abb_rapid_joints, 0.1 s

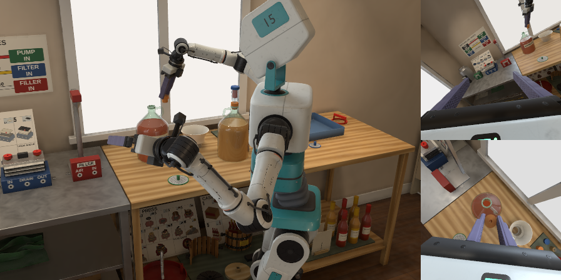R joints 113 50 -96 74 -93 88 37, 613 -386 336, 37 -10 -92, -24 -97 1, 34. L joints 5 65 52 91 116 -90 118, 426 482 451, 73 -63 -27, -67 -61 -41, 128. Torso joints 385. Base. Camera -25 1582 950, 19 -91 -38, -98 -21 1
T_ROB_R: MoveAbsJ [113.0,50.0,-95.8,74.2,-93.0,87.9,37.3], vmax, fine, tool0;
T_ROB_R: g_MoveTo 33.6;
T_ROB_L: MoveAbsJ [5.0,65.4,52.3,90.7,115.6,-90.4,118.2], vmax, fine, tool0;
T_ROB_L: g_MoveTo 128.0;
Set_torso [385.2];
Set_base [0.0,0.0,0.0];

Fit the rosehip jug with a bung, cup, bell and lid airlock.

T_ROB_R: MoveAbsJ [112.1,48.8,-95.4,73.6,-93.0,86.6,37.2], vmax, fine, tool0;
T_ROB_R: g_MoveTo 28.2;
T_ROB_L: MoveAbsJ [5.0,65.4,52.4,90.7,115.7,-90.4,118.2], vmax, fine, tool0;
